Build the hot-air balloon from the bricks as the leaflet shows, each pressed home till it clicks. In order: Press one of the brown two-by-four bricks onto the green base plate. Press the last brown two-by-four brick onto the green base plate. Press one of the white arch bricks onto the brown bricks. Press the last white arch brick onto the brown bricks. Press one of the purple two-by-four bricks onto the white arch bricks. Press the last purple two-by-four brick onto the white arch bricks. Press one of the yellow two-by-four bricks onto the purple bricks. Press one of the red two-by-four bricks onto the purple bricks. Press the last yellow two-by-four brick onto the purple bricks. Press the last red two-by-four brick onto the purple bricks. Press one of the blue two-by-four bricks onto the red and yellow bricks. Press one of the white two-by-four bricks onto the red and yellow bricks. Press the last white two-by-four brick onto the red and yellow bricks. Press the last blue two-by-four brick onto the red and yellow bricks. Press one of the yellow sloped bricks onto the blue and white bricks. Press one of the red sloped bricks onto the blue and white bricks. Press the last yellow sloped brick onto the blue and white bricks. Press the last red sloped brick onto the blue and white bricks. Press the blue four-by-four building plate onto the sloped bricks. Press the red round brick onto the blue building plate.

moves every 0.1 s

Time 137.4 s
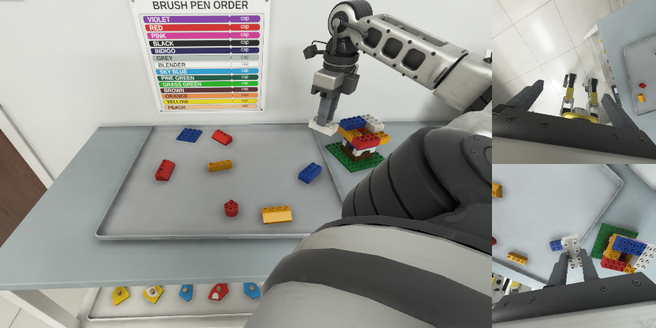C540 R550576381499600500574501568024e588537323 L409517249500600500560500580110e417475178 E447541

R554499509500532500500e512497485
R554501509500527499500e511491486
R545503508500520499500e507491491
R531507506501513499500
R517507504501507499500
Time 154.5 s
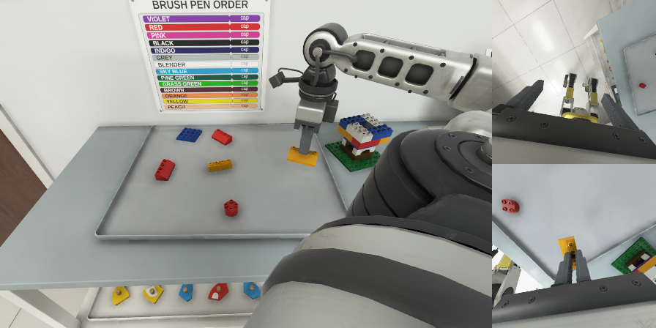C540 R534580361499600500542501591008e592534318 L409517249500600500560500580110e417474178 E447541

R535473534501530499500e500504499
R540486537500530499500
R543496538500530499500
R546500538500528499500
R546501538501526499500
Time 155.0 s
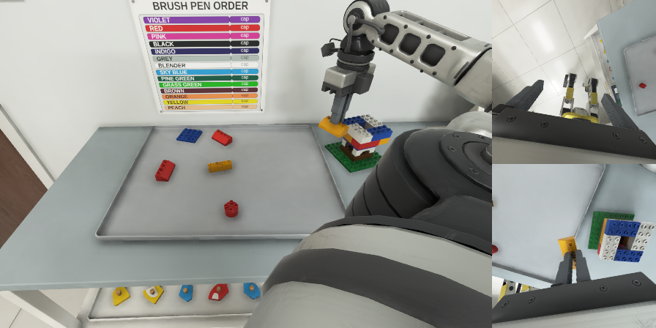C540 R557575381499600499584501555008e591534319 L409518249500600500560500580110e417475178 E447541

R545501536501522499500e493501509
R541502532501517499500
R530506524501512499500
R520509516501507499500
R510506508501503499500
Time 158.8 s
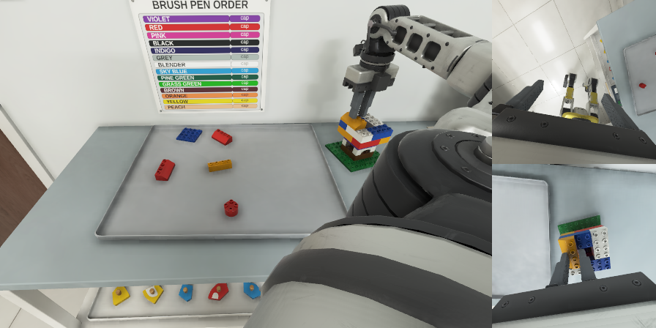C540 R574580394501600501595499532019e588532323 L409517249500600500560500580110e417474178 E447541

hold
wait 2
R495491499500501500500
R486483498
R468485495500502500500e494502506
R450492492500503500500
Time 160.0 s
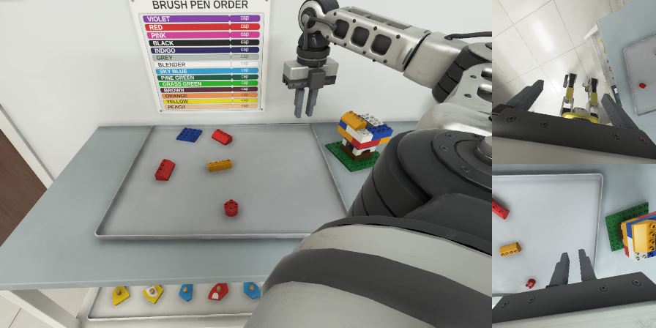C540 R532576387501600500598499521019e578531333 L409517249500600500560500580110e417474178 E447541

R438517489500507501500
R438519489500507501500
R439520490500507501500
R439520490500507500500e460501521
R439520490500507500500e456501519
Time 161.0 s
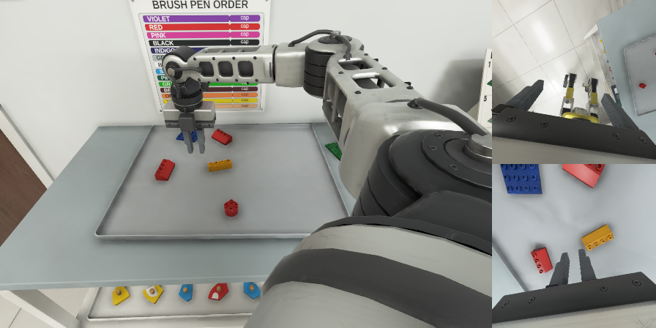C540 R463596375500600500600500496019e531533350 L409517249500600500560500580110e417474178 E447541

R443506490501504500500
R457506493
R472508495500502501500
R487506498500501501500
hold
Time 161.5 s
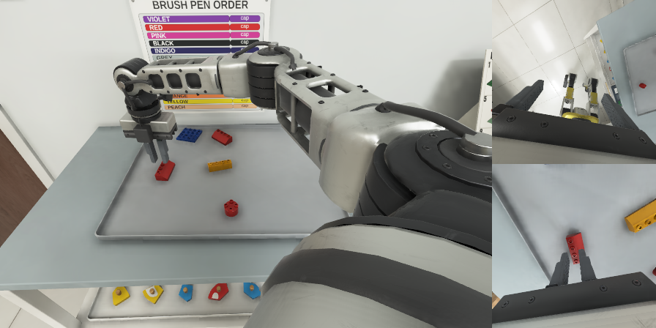C540 R443600371500600500600500491019e511536347 L409517249500600500560500580110e417474178 E447541

R500500500
hold
R500501500
R500506500500499500500
R500511499
R500511499
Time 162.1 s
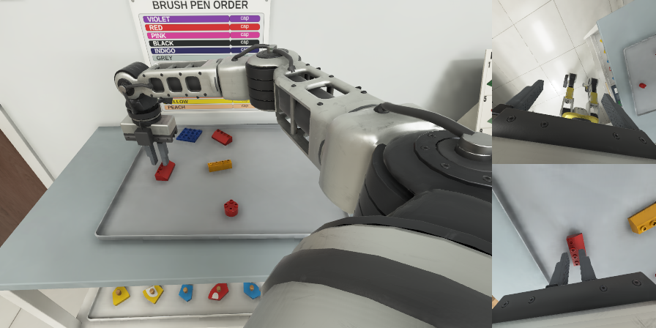C540 R443602371500600500600500493019e510537347 L409517249500600500560500580110e417475178 E447541

R500509499
hold
hold
R500500501
hold
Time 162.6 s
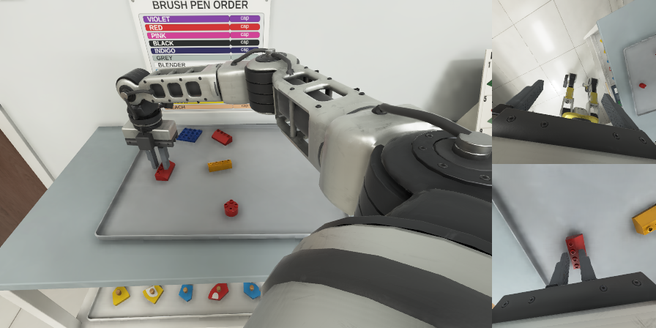C540 R443605371500600500600500492019e510538347 L409517249500600500560500580110e417475178 E447541

R500500500500499500481
hold
hold
R500500500
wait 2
R500498500
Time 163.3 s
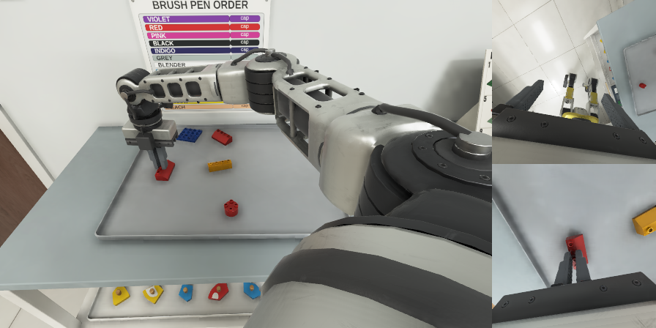C540 R443605371500600500600500493008e510538347 L409517249500600500560500580110e417474178 E447541

R502489500500499500500
R506478501500497500500
R523473505500492500500
R543475509500486500500
R556483512500482500500
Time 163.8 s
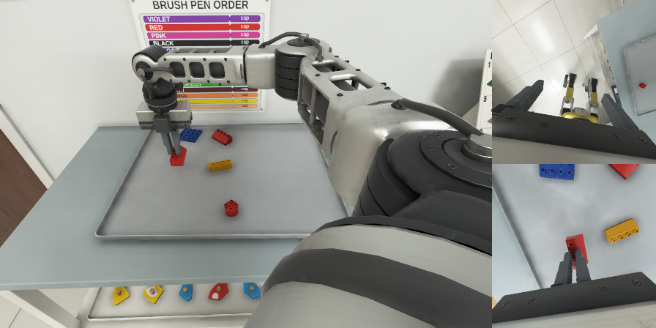C540 R456593373499600501600500509008e522534349 L409517249500600500560500580110e417475178 E447541

R561492512499479500500
R563494512499476499500
R564492512500475499500
R562487513500473500500
R561483513500471500500
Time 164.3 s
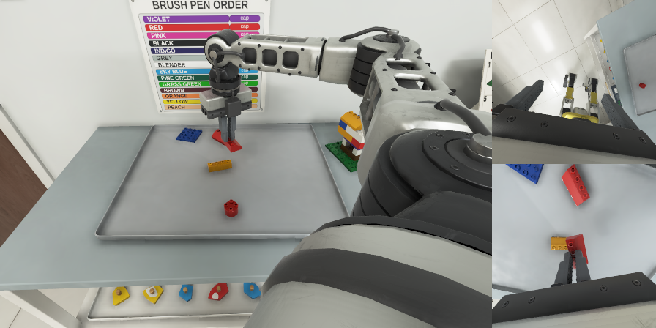C540 R491588380499600500584500554008e552532347 L409517249500600500560500580110e417475178 E447541

R561481512500470499500
R560479512500470499500
R560479512500470499500
R560479512500470499500
R561480513500470500500
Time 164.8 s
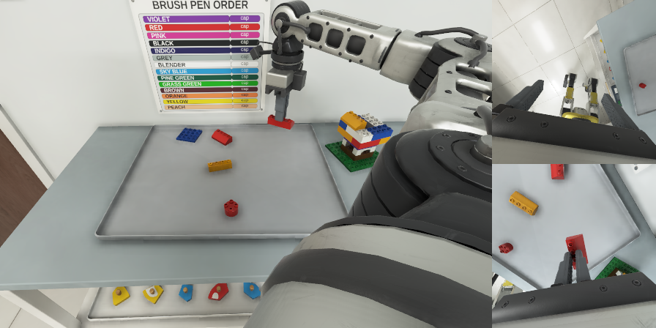C540 R524576387500600501542500591008e573531337 L409517249500600500560500580110e417475178 E447541

R561483513500470500500
R562487513500471499500e519504485
R563490513500473499500e514505488
R563494513500475499500e511503489
R563498513500476499500e508500491
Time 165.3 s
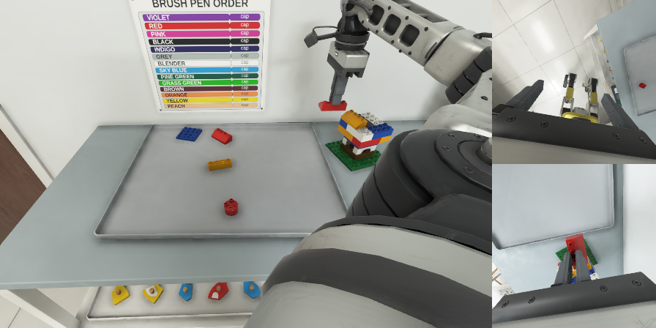C540 R559570394500600500492500600008e583532329 L409516249500600500560500580110e417474178 E447541

R561500512500479499500e503500496
R556502511500483500500
R542506509500488500500
R528509506501492499500
R513506504
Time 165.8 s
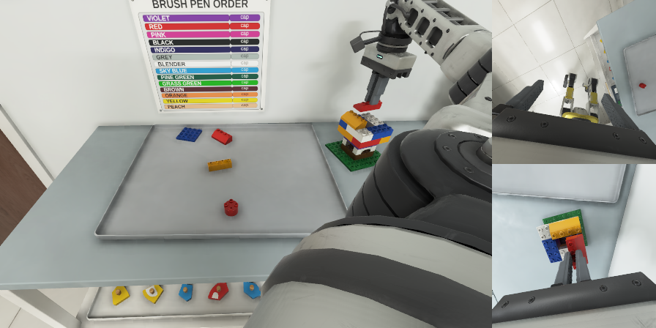C540 R583573399500600500469500595008e584532328 L409517249500600500560500580110e417474178 E447541

R504502502500499499500
R499500501
hold
R499501500500500500508
R499507500
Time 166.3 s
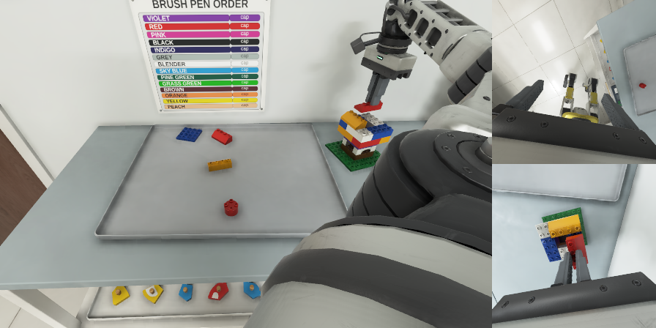C540 R583573399500600500468500595009e583531328 L409517249500600500560500580110e417474178 E447541

R499512501500499500500
R498512500500499500508
R498509500
hold
R500501500
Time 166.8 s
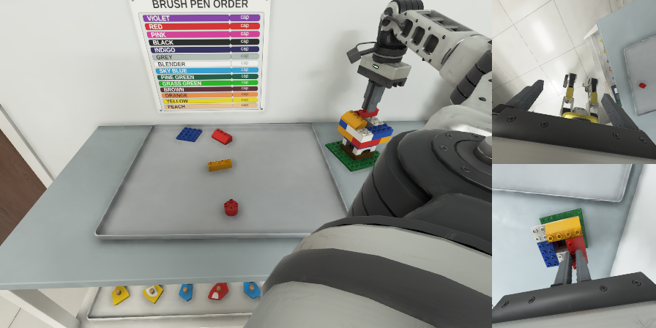C540 R582578399500600500468500595009e584532328 L409517249500600500560500580110e417474178 E447541

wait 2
R500501499
R500502499
R500503499
R500504500
R500505500
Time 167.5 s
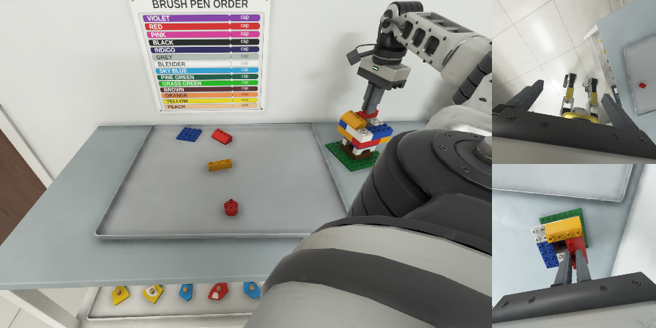C540 R582579399500600500468500595009e584532327 L409517249500600500560500580110e417474178 E447541

R500507500499500500500
R500511501498500500500
R499515501497500500508
R499517500
R499519500
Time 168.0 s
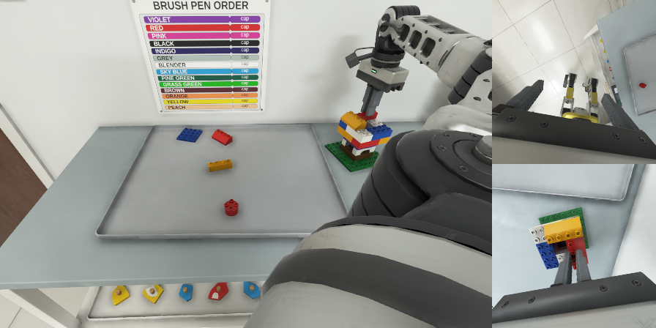C540 R583580400501600500468500595009e584532329 L409517249500600500560500580110e417475179 E447541

R499520500
R499518500
R499509500498500500500
R499500500
R499498500
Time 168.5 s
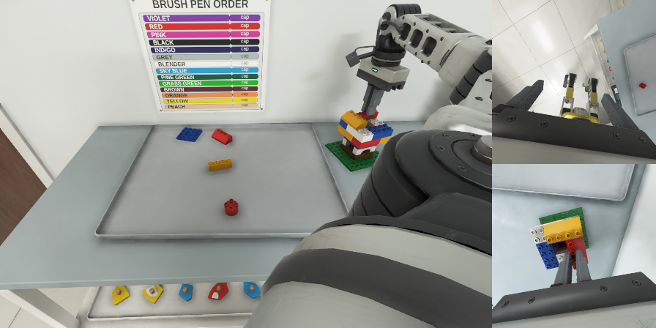C540 R582580399501600499468502595009e584531328 L409517249500600500560500580110e417474178 E447541

R499498500500500500500
hold
hold
R500500499500500500510
hold
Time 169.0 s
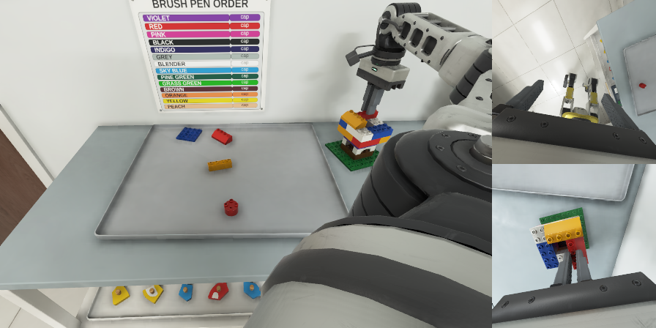C540 R582580399501600499468501595019e584531328 L409516249500600500560500580110e417474178 E447541

hold
hold
hold
hold
R495490499
R486482497e500503500 Le500499500
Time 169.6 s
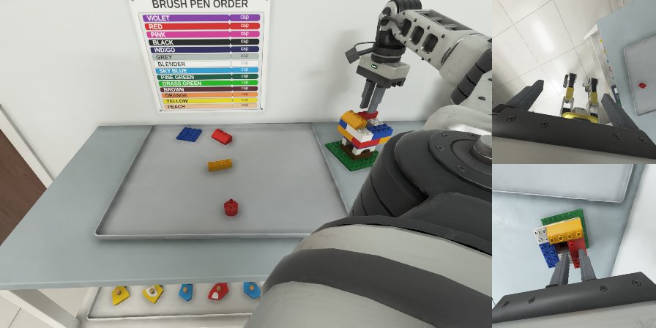C540 R581577398501600499468501595019e584531328 L409517249500600500560500580110e417474178 E447541

R467485493
R450493489500501500500
R441499486
R437503485500501501500
R436511485500501501500
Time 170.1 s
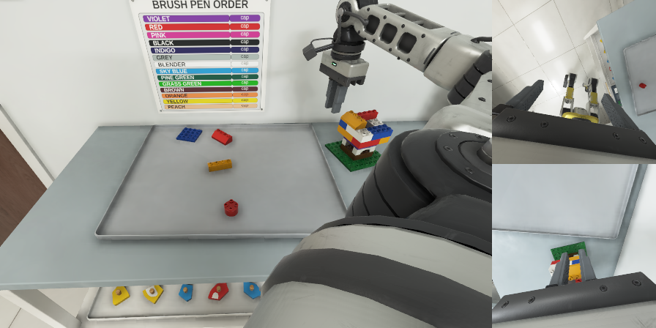C540 R552575392501600500469501595019e583532328 L409517249500600500560500580110e417474178 E447541

R437518485500501501500
R439523486500501501500
R440526486500502501500
R441528486
R441528486
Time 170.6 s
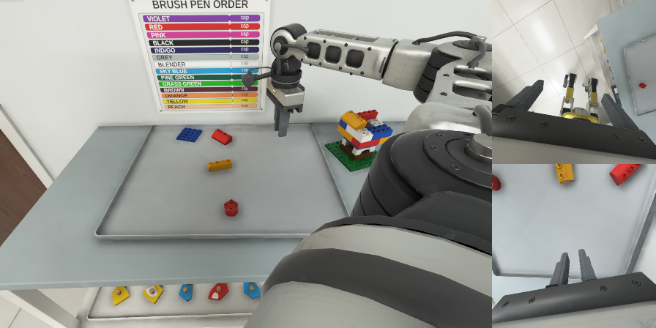C540 R518588384501600500471501596019e574531336 L409517249500600500560500580110e417474178 E447541

R440525486500501501500
R440522486e463500520 Le499500500
R440515486501501500500
R444508488
R457509490
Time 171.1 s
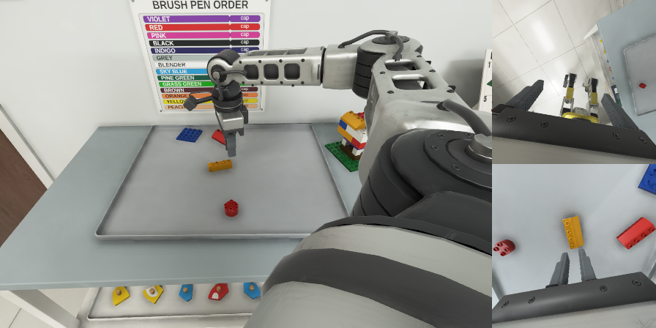C540 R487598376501600500473500596019e553532347 L409517249500600500560500580110e417475178 E447541

R472509493
R487506497
hold
R500500500
hold
R500501500
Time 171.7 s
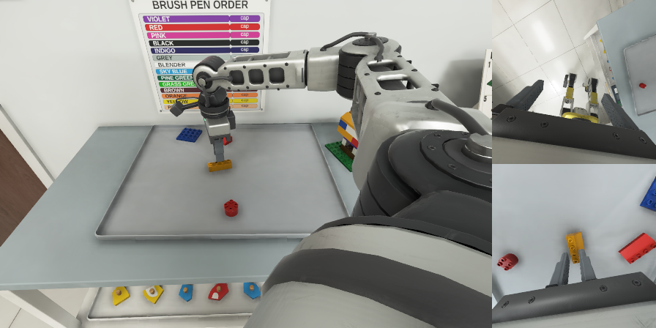C540 R481600375500600500473500596019e547533348 L409517249500600500560500580110e417475178 E447541

R500506499
R501511498
R500511499
R500509500
hold
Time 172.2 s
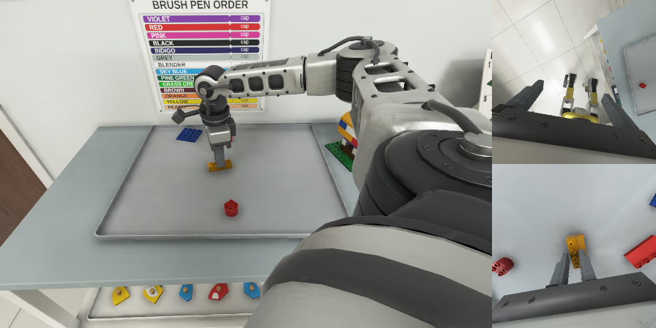C540 R481605374501600500473500596019e547534348 L409517249500600500560500580110e417475178 E447541

R500501500
hold
hold
R500500500500501500481
hold
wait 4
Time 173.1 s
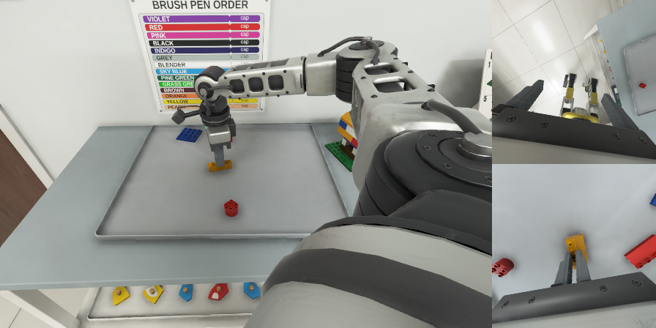C540 R481605375500600500474500596008e547534348 L409517249500600500560500580110e417475178 E447541

R501494500
R502484500500502500500
R513476502500506500500
R531474505500511500500
R548478507500516500500
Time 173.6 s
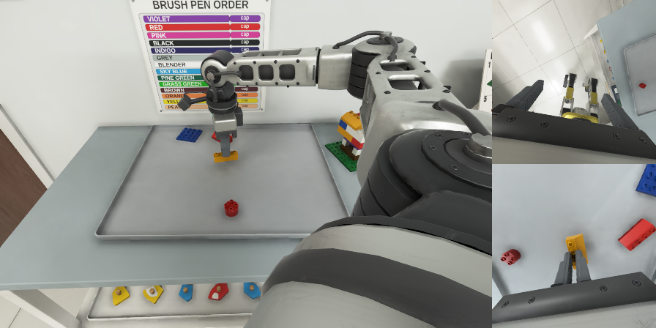C540 R488596376500600501483499599008e554532346 L409517249500600500560500580110e417475178 E447541

R558487508499520500500
R561490508499523500500
R560487508500525500500
R558481508500526500500
R556474508500527500500
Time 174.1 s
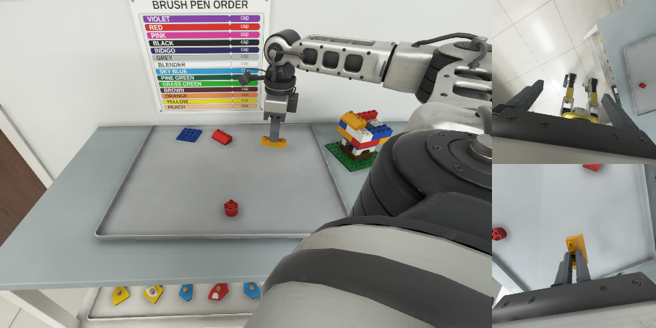C540 R520587380499600500527500596008e577532334 L409517249500600500560500580110e417475178 E447541

R555471508500528499500e524504478
R555470508500529499500e518506481
R556473508500529500500e516506483
R557478508500527500500
R559486508499526499500
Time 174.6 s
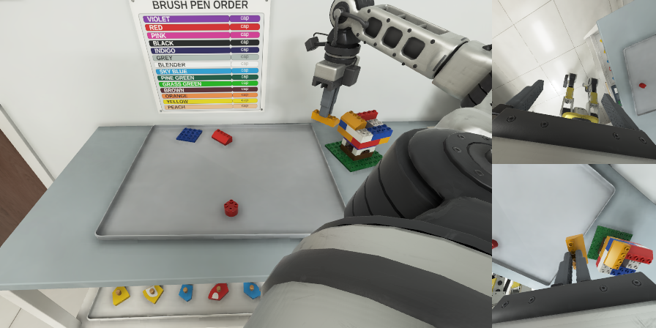C540 R551572384499600500573500569008e587534324 L409517249500600500560500580110e417475178 E447541

R561495509499524499500
R561500509500521499500e509495489
R559500509501518499500
R548502507501514499500
R533507505500509500500
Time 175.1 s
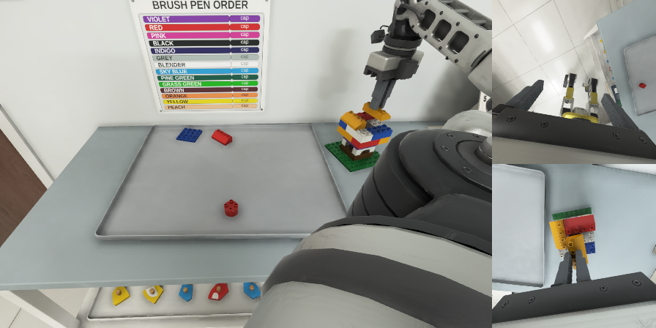C540 R583571389500600500593500536008e591532319 L409517249500600500560500580110e417475178 E447541

R519508503500505499500
R507505502
hold
hold
hold
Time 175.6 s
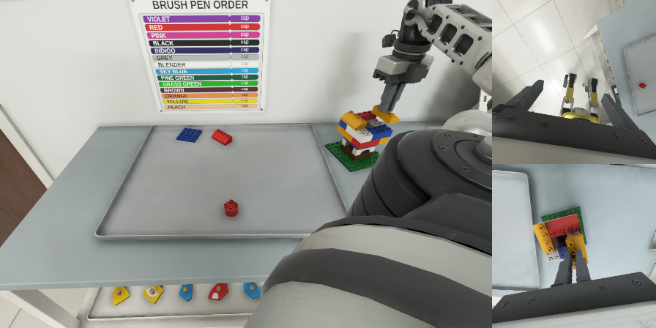C540 R588573390501600500595499532008e591532319 L409517249500600500560500580110e417475178 E447541

R499500501500499501508
R498502501
R498507501
R499511501
R500511501500500500508
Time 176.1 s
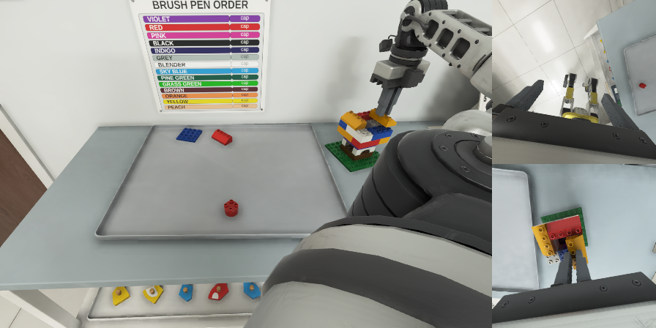C540 R587577390500600500595500533009e591532319 L409517249500600500560500580110e417475178 E447541

R500509502
hold
hold
hold
R500503500
R500507500
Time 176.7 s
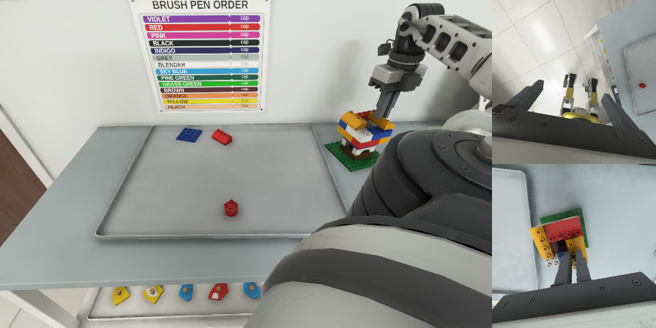C540 R587579391500600500595500533009e591532319 L409517249500600500560500580110e417475178 E447541

R500508500
R500508500500500501508
R501512500499500502500
R501516500
R501518500
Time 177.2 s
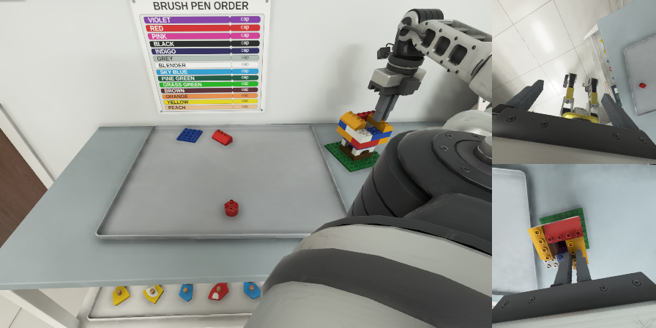C540 R588580391499600501594501533009e591533320 L409517249500600500560500580110e417475179 E447541

R501521500
R501521500498500501500
R500520500
R500511500e500506499
R500502500499500500500
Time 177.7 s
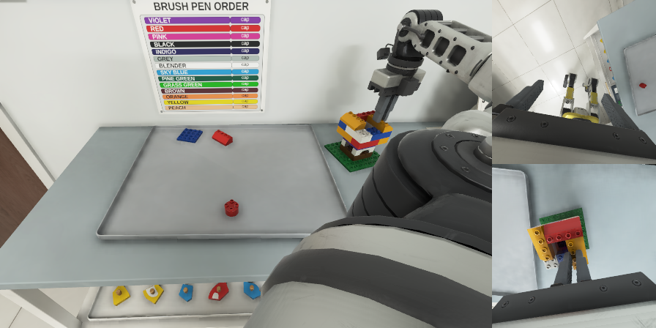C540 R588580391499600500594501533009e591533320 L409518249500600500560500580110e417475179 E447541

R500501500
hold
R500500499
hold
R500500500499500500510
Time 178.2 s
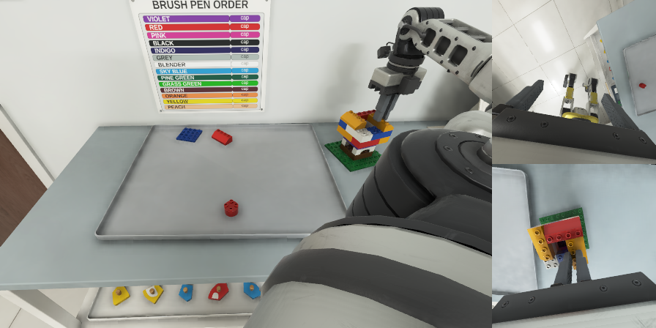C540 R587580391499600500594501533011e591533319 L409517249500600500560500580110e417475178 E447541

hold
R500501500
hold
hold
hold
R497491500
